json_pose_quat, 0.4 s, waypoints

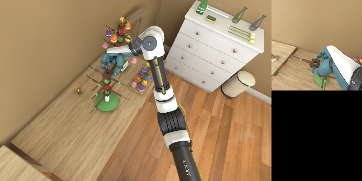R 514 -485 431, 0 55 -83, 100 -1 0, 17, tips 15 24 124, 15 68 125, 7 45 63, -10 42 56, -22 41 51. Base. Camera 305 -181 904, 13 -52 -84, -86 -48 16
{"arm": {"position": [0.514, -0.485, 0.431], "rotation": [0.203, -0.680, -0.674, -0.203], "gripper": 0.017, "thumb": [0.015, 0.024, 0.124], "index": [0.015, 0.068, 0.125], "middle": [0.007, 0.045, 0.063], "ring": [-0.010, 0.042, 0.056], "little": [-0.022, 0.041, 0.051]}, "base": [0.000, 0.000, 0.000]}

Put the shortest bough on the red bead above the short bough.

{"arm": {"position": [0.519, -0.487, 0.429], "rotation": [0.205, -0.679, -0.674, -0.204], "gripper": 0.002, "thumb": [0.016, 0.036, 0.121], "index": [0.016, 0.056, 0.123], "little": [-0.021, 0.041, 0.052]}, "base": [0.051, -0.081, -0.001]}
